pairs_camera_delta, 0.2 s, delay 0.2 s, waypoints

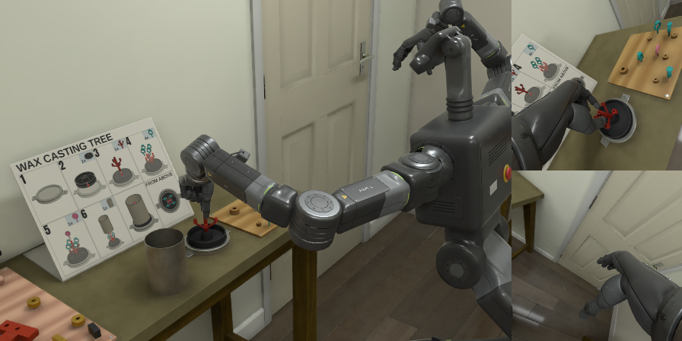R 511 -331 1917, 4 91 41, -78 -23 58, 96, tips 15 -12 123, 21 106 124, 4 106 125, -13 107 122, -28 104 102. L -129 100 1485, 3 91 41, 27 39 -88, 10, tips 15 -29 125, 15 -65 126, 6 -44 74, -10 -40 66, -22 -39 59. Base. Camera 787, -4 -91 -41

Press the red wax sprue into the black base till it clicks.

R: position x=+1 y=+1 z=+0 | L: position x=+0 y=+4 z=+2 grip=-6 thumb thumb_x=+0 thumb_y=-6 thumb_z=+0 index index_x=+1 index_y=+7 index_z=+0 middle middle_x=+0 middle_y=+0 middle_z=+0 ring ring_x=+0 ring_y=+0 ring_z=+0 little little_x=+0 little_y=+0 little_z=+0 | base forward=+0 left=+0 turn_left=+0.0
